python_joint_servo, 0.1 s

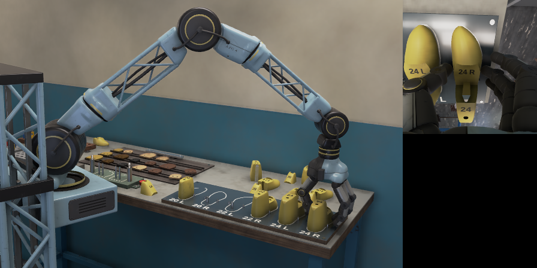R joints 37 44 0 84 2 50 36, 680 -464 44, 3 0 -100, 27 -96 1, 58, tips 0 -47 176, 30 47 178, 0 34 179, -30 48 178. Torso joints 454. Base. Camera -521 -1236 594, 65 72 -23, 75 -66 3
arm.servo_j([0.648, 0.771, -0.003, 1.467, 0.031, 0.879, 0.624])
arm.gripper.move(0.058)
arm.move_thumb(0.000, -0.047, 0.176)
arm.move_index(0.030, 0.047, 0.178)
arm.move_middle(0.000, 0.034, 0.179)
arm.move_ring(-0.030, 0.048, 0.178)
torso.move(0.454)
base.move(0.000, 0.000, 0.000)

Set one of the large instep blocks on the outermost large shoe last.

arm.servo_j([0.648, 0.759, -0.004, 1.464, 0.031, 0.893, 0.624])
arm.move_index(0.030, 0.048, 0.178)
arm.move_middle(0.000, 0.033, 0.178)
arm.move_ring(-0.030, 0.047, 0.178)
